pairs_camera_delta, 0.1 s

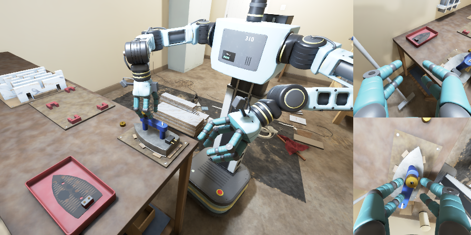R -108 -21 664, 6 84 54, 28 -54 80, 32, tips 19 -24 131, 19 24 131, -19 24 131, -19 -24 131. L 87 77 448, -82 57 12, -27 -56 78, 39, tips 19 28 131, 19 -28 131, -19 -28 131, -19 28 131. Base. Camera 491, 5 -82 -57

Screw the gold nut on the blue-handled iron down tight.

R: position x=+0 y=+0 z=+0 rotation rx=+0.0 ry=+0.1 rz=+0.1 grip=-8 thumb thumb_x=+0 thumb_y=+5 thumb_z=+0 index index_x=+0 index_y=-6 index_z=+0 middle middle_x=+0 middle_y=-5 middle_z=+0 ring ring_x=+0 ring_y=+5 ring_z=+0 | L: position x=+0 y=+0 z=+0 grip=-1 index index_x=+0 index_y=+0 index_z=+0 middle middle_x=+0 middle_y=+0 middle_z=+0 ring ring_x=+0 ring_y=+0 ring_z=+0 | base forward=+0 left=+0 turn_left=+0.0
